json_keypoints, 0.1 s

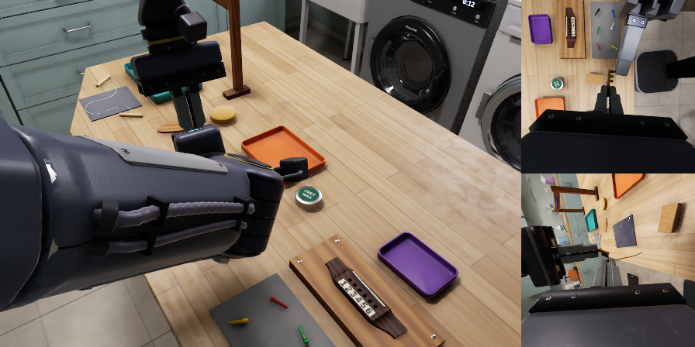R 536 23 223, 23 84 -50, -9 -49 -87, 4. L 566 67 231, -6 -37 -93, -99 17 0, 4. Camera 357 -374 584, 44 61 -66, 80 -60 -1
{"right": {"points": [508.2, -77.8, 282.2, 537.2, 28.4, 233.1, 535.2, 16.8, 212.4]}, "left": {"points": [573.7, 111.4, 342.6, 554.7, 69.2, 231.3, 578.3, 65.2, 231.3]}}

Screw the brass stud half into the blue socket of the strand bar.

{"right": {"points": [508.5, -77.8, 282.4, 537.8, 27.4, 231.6, 536.1, 17.6, 214.2]}, "left": {"points": [573.4, 111.7, 342.6, 555.6, 69.1, 231.4, 575.7, 65.6, 231.4]}}
